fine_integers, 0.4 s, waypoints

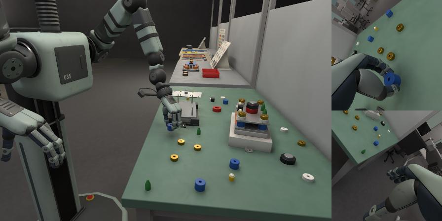R 372 -391 1029, 0 1 -100, 94 34 0, 81, tips 13 -10 103, 18 89 104, 3 90 105, -11 90 102. L 480 91 891, 0 0 -100, -86 50 0, 21, tips 13 -22 104, 20 -56 105, 5 -56 105, -9 -34 53. Base. Camera 706 -613 1248, -31 88 -37, 94 33 1
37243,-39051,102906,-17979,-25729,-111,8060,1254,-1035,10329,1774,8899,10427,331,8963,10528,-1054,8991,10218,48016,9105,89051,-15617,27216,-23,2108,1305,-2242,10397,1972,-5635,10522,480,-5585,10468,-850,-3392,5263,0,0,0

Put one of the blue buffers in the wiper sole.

37134,-39013,102964,-17985,-25735,-111,8060,1251,-1032,10330,1776,8897,10428,329,8961,10529,-1056,8988,10219,43060,15785,92578,-15611,27227,-14,644,1388,-3419,10061,1870,-4825,10315,520,-4893,10256,-851,-3395,5109,-1,0,0
